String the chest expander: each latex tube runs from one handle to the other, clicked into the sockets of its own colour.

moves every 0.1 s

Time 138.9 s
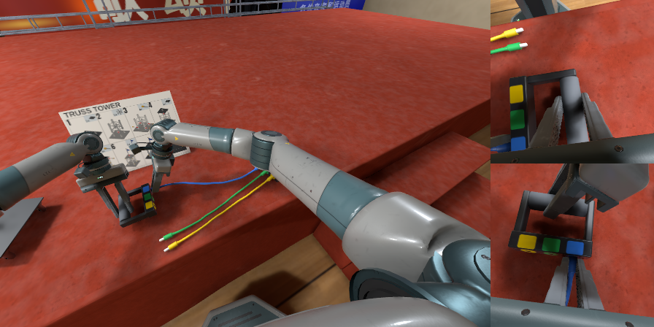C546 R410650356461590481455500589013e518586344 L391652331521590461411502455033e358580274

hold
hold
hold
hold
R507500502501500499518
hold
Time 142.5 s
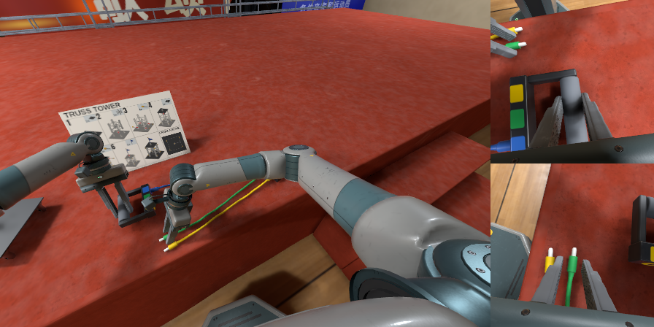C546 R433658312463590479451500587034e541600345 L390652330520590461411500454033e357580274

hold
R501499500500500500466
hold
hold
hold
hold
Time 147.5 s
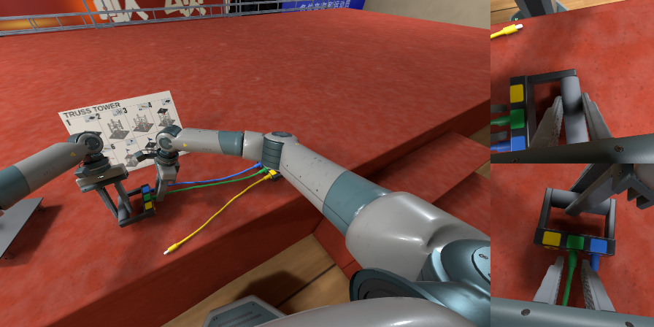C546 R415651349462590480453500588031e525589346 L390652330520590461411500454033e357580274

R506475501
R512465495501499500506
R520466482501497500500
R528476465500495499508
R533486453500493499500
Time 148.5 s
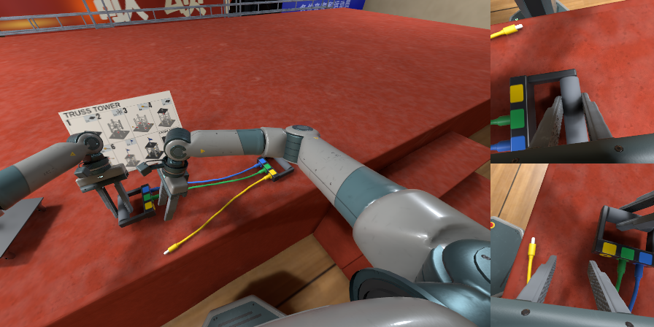C546 R433639324465591477443499582056e541587351 L390652330520590461411500454033e357580274

R538500439499491499500
R532499448499493499500
R522499466
hold
R505500493
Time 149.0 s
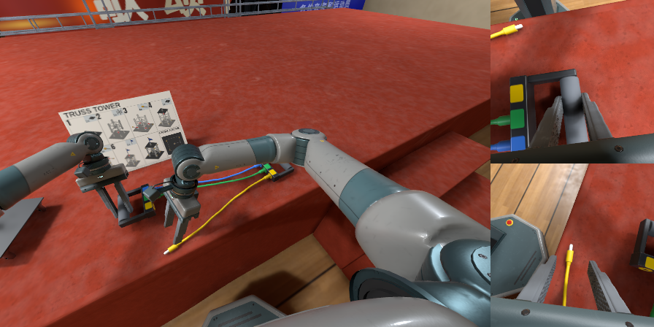C546 R444639307467591474437500577056e546589351 L390652330520590461411500454033e357580274

hold
hold
R501499499 L501498499
R500507498500500500478
R498522497
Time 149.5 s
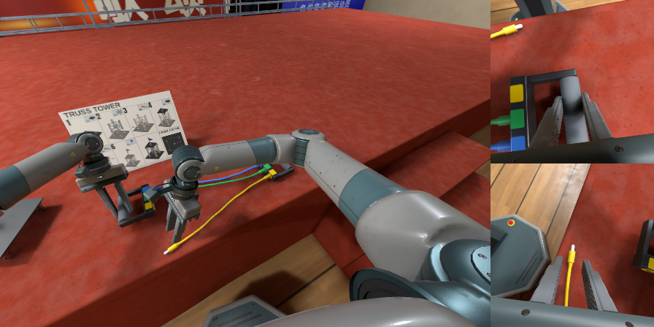C546 R444640306468591473436500577034e546589351 L390652330520590461411500454033e357580274

R496534494
R494536493
R493533492
R492530492
R493526493
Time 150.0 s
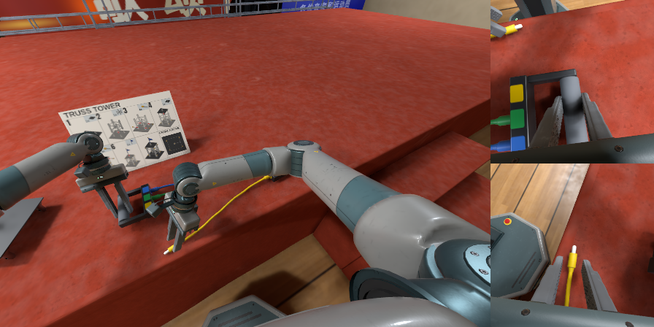C546 R441654304468591473436501577034e544597347 L390652330520590461411500454033e357580274

R494519494
R497511496
hold
hold
hold
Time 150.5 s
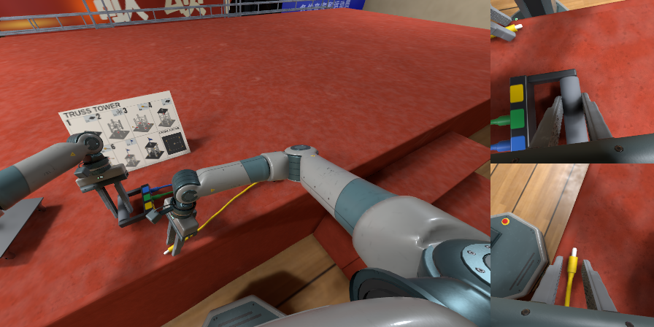C546 R440658303468591473436500577034e543600345 L390652330520590461411500454033e357580274

R501500500500500501466
hold
R501499500
hold
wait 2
R505488505
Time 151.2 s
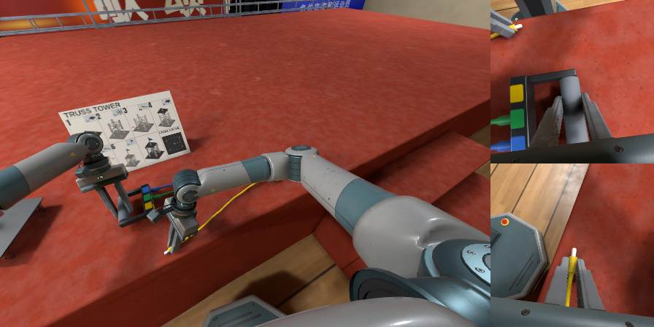C546 R440658303467590473436500577014e543601345 L390652330520590461411500454033e357580274

R508478512501501500500
R500477527501504500500
R489483540500506500500
R478491551500508500500
R473494556500509500500
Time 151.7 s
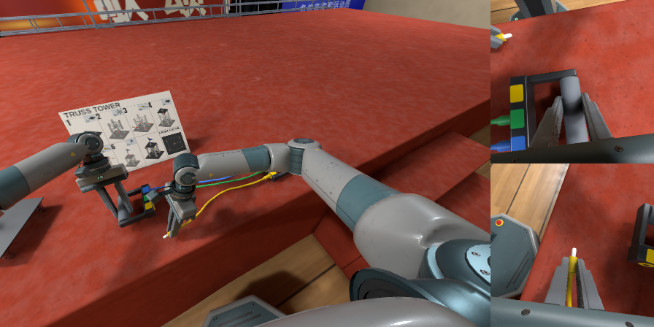C546 R437652315466590475441500581014e544596348 L390652330520590461411500454033e357580274

R471496558501509500500
R471496558501510500500
R471496558501510500500
R473496555501509500500
R480497541501507500500
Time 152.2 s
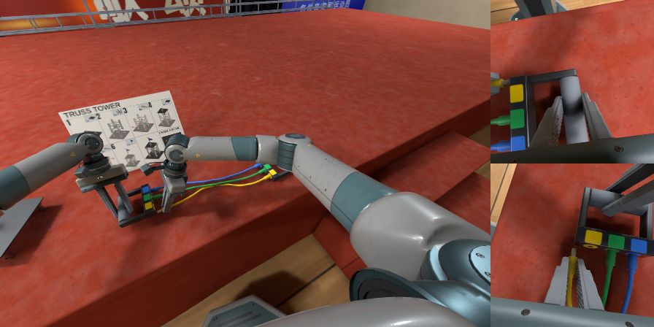C546 R425651337463591479451501587014e536592348 L390652330520590461411500454033e357580274

R489498524
hold
hold
hold
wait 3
R498499497
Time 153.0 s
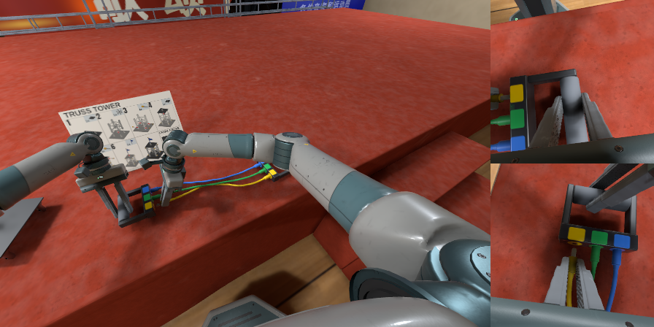C546 R423650341463591480453500588014e533590348 L390652330520590461411500454033e357580274

R494499494
R489499492
R486498491500500501500 L502498500
R484497489499500502500 L506498502501499499500
R482495487499499503500 L512497505502498497500
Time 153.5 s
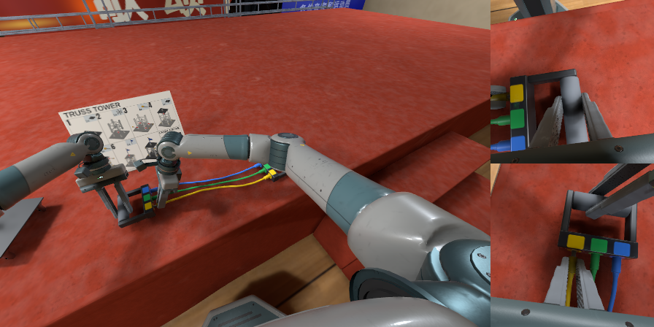C546 R420651339463591480453500589014e530590347 L390652330520590461411500454033e357580274

R481493484498499505500 L518497508503497496500
R480492483497499506500 L522496510503496495500
R481492483497499507500
R483493485 L520497509
R488495489498498506500 L515498506503496496500
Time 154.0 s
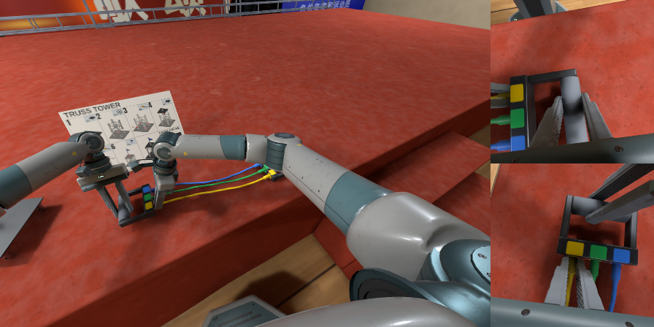C546 R418650338464591481454500589014e528590347 L390652331520590460411500455033e358580275

R493497493499499504500 L509499503502497497500
R500499498499499503500 L505499500502498498500
R506500502499499502500 L501499498501499499500
R508500503 L500499498
R507500503500500501500
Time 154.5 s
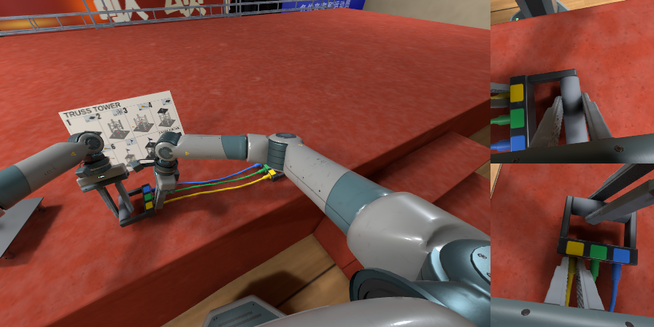C546 R419650339462591480453500588014e529590347 L391652331521590461411501454033e358580274

L499498498500500500500
R506500502 L498498498
hold
hold
R496498496500500501500 L504498502501499499500
R487495489499499502500 L510497505502498498500
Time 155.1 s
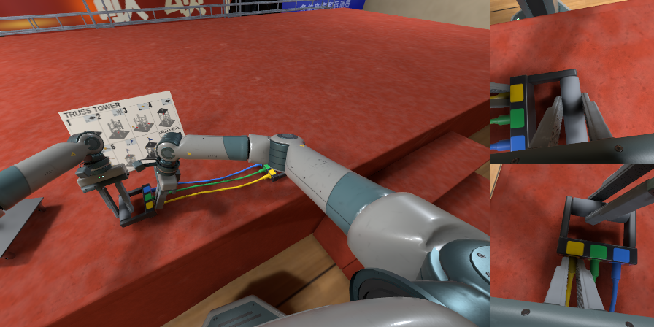C546 R419650339461590480454500589014e530591347 L391652331521590461412501453033e358580274

R481493484498499504500 L517496509503497496500
R477490480497498506500 L524495512504496495500
R477490480 L526496513
L527496513504495494500
hold
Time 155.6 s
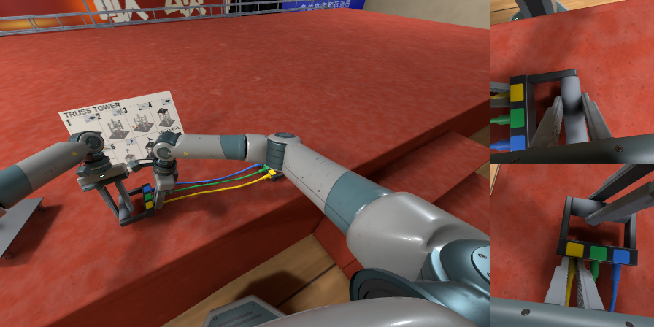C546 R418650338463591481455500589014e528590347 L391652331520590461411500454033e358580275

R479493480 L524498510
R484496485497497507500 L518497507503496496500
R491499491498498505500 L511498503502497497500
R499501497499498503500 L505498500501498498500
R507502502499499502500 L501499498501499499500
R509502503500499501500 L499499497
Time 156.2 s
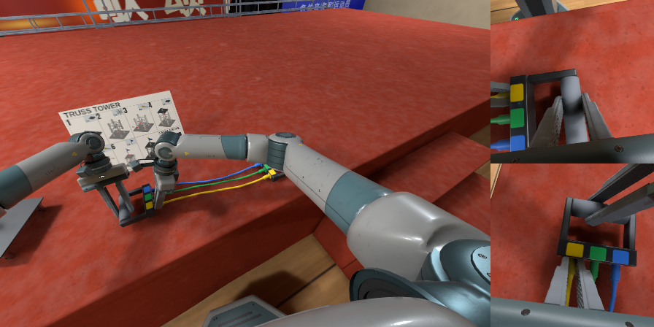C546 R418650338462591481454500589014e529590347 L391652331520590461411500454033e358580275

R508502503
hold
L497497498
L497497498500501500500
hold
R506502503 L497498498
R503509501 L497505498
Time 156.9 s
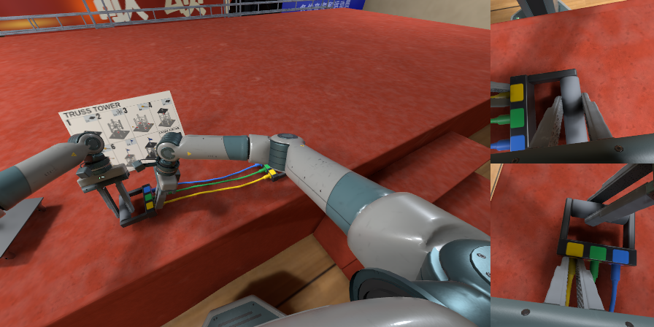C546 R418650338461590480453499588014e530591347 L391652331521590461412500453033e358580274

R500515499 L497512498
R499518499 L498514498
R500515500501500498517 L499512499500501500533
R501510500 L500507499
hold
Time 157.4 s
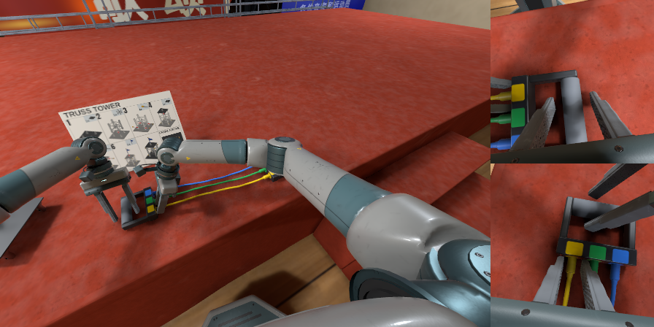C546 R418655338462590480453500588031e528593346 L390657330520590461411500454066e358582274

R501501499500500500500
R502497499 L501497499
R504484501 L499483502
R508468502500500500508 L497467504500500500505
R513456502 L493453501e493474501
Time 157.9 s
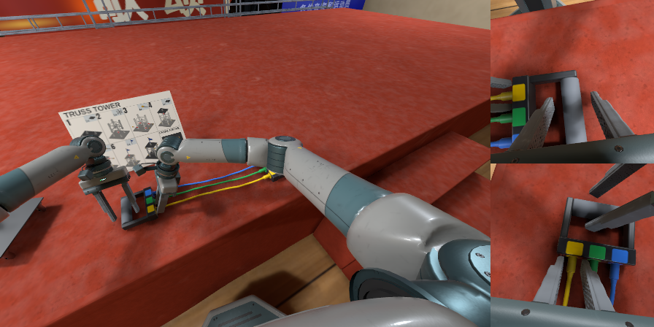C546 R418653339462590480453500588031e529591346 L390654331520590461411500454068e358581274

R519450499500500500534 L490448494500500500512e487463496
R526450493 L484448480e480462485
R533450488500500500540 L480450469500500500510e475460475
R538451484500500500540 L477453460e472464464
R539455483500500500540 L477457458e474469462
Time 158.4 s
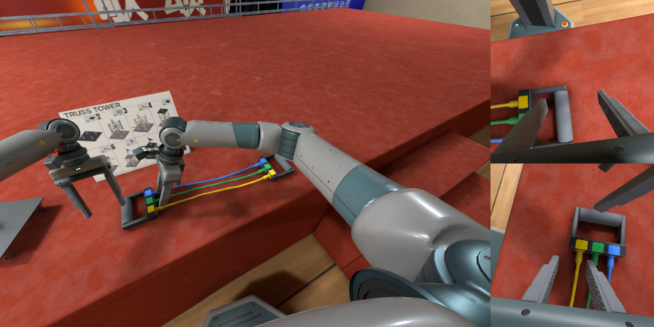C546 R428634337462591481454499589064e538583352 L383635324520590461411500454090e350567267

R530467486499500500526 L483468468
R519481492 L491481481
hold
R503497499
hold
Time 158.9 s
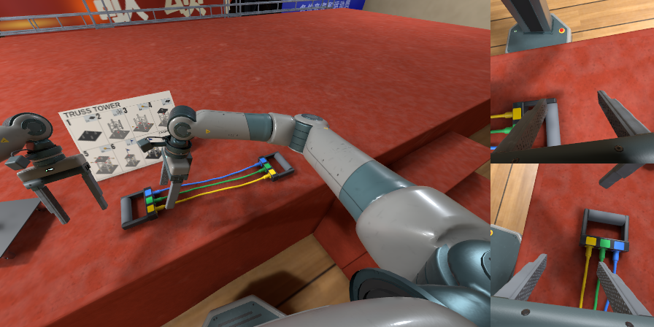C546 R435626334462590480454500589090e544579354 L379627317521590461411500454090e345561260

hold
hold
hold
hold
hold
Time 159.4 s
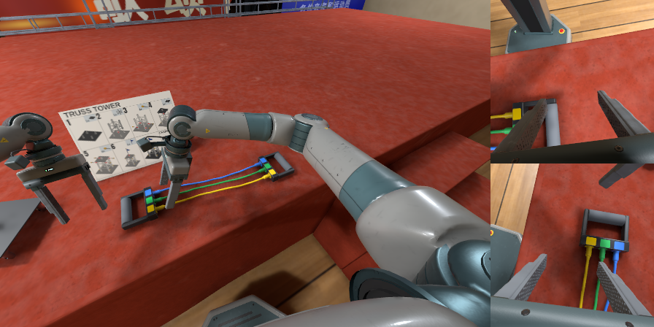C546 R435626334462590480454500589090e544579354 L379627316521590461411500454090e345561260

hold
hold
hold
hold
hold
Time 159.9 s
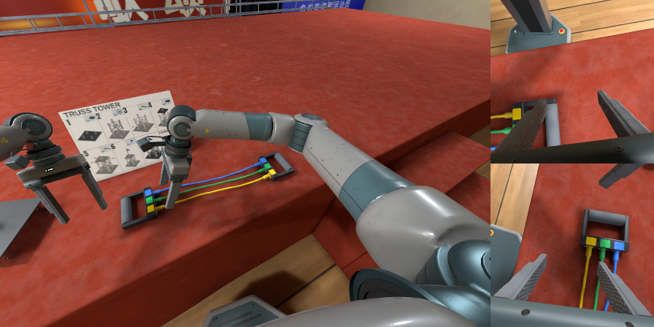C546 R435626334462590480454500589090e544579354 L379627316521590461411500454090e345561260

done
